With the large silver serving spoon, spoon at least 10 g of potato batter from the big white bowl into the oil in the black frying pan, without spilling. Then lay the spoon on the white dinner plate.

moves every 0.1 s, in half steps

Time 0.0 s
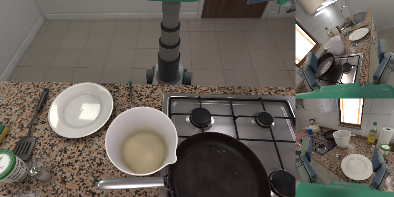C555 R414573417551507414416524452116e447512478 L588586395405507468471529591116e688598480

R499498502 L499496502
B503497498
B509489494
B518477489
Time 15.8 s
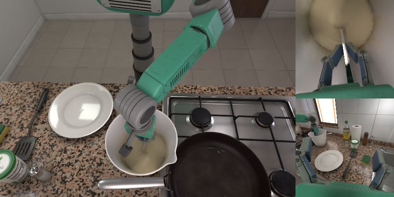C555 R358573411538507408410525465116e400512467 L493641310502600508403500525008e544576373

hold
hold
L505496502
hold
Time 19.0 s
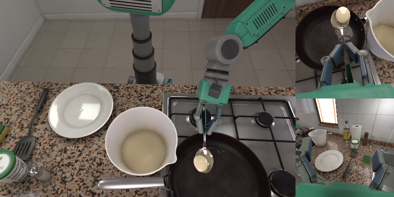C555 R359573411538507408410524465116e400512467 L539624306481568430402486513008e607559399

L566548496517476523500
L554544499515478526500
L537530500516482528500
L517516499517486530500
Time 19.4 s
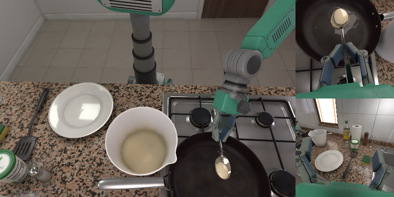C555 R359573411538507408410524465116e400512467 L549633305476573436406466496008e614566402

L506504498517490530500
L500500500515490530500
L498496501516490532500
L498494501516492532500
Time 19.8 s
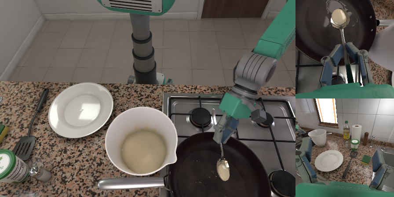C555 R359573411538507408410524465116e400512467 L550634304463574444418446483008e616570403

L499496498516492532500
L499496498516490532500
L498496501516488532500
L498494501513484531500
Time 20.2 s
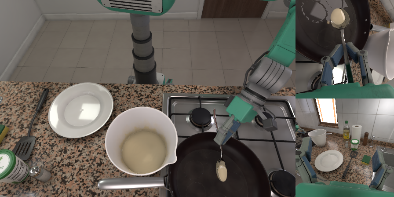C555 R359573411538507408410524465116e400512467 L550634304450570449435431469008e619576403

L499492498513482529500
L497490499513482529500
L497490499513482529500
L499490498513480529500
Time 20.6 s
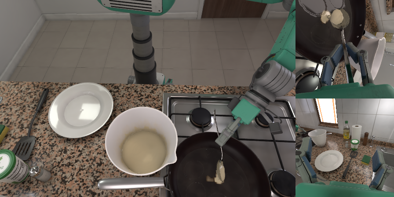C555 R359573411538507408410524465116e400512467 L550633303443564448454423456008e620580404

L499490498513480529500
L497490499513482529500
L497490499513482529500
L499490498513480529500
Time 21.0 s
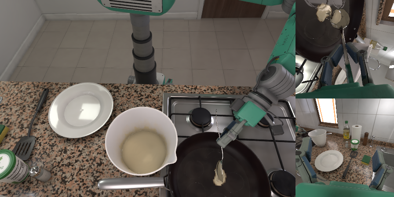C555 R359573411538507408410524465116e400512467 L550632301437555445483421441008e622583405

L499488498510482528500
L497490499511484526500
L498492501509486520500
L498492501505492511500
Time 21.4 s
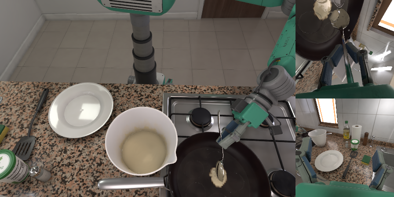C555 R359573411538507408410524465116e400512467 L550631300434548442503425434008e623585406

L499494503502496506500
hold
hold
hold
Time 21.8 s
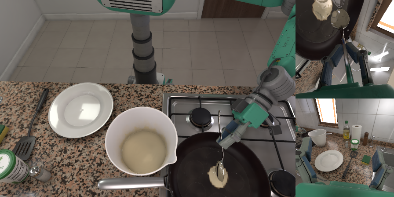C555 R359573411538507408410524465116e400512467 L550631300434547441505425434008e623585406

hold
L495496504
L493494505
hold
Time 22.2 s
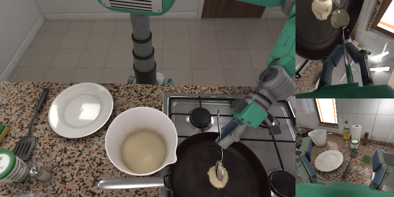C555 R359573411538507408410524465116e400512467 L549631300434547441505425434008e623585406

hold
hold
hold
hold
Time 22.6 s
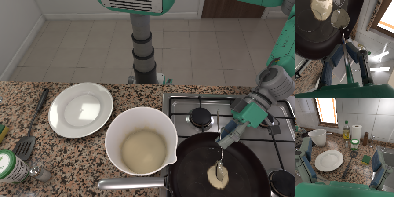C555 R359573411538507408410524465116e400512467 L549631300434547441505425434008e623585406

hold
hold
hold
hold
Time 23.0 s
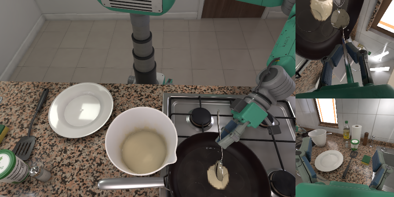C555 R359573411538507408410524465116e400512467 L549631300434547441505425434008e623585406

hold
hold
L493488505498504496500
L488480507498510490500
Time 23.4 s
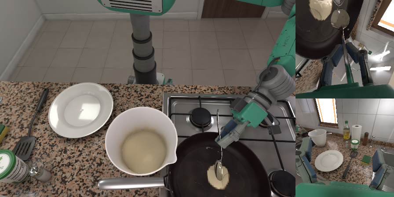C555 R359573411538507408410524465116e400512467 L549630301434548443502425434008e623585406

L480468509497516484500
L472460510498522479500
L468454512498526475500
L466452512497528473500
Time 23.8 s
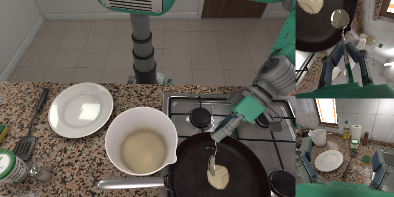C555 R359573411538507408410524465116e400512467 L543622302434559453478425437008e619579403

L466452512497528473500
L464454513497528473500
L464454513495528474500
L462454514495528474500
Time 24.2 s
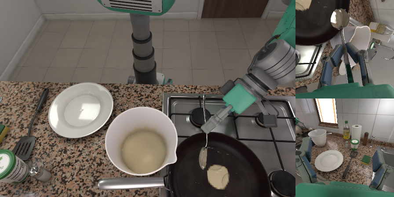C555 R359573411538507408410524465116e400512467 L536613304438571465451431447008e612571398

L462456514498528475500
L461456515498528475500
L461460515497528473500
L459462515497528473500
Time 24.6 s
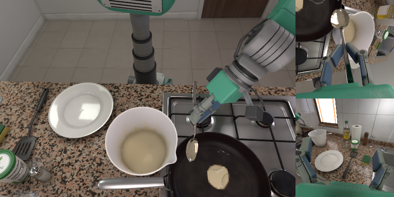C555 R359573411538507408410524465116e400512467 L527605307447582477428443461008e602562393

L455466517497528473500
L452472516497528473500
L451478517497528473500
L449484518495528474500
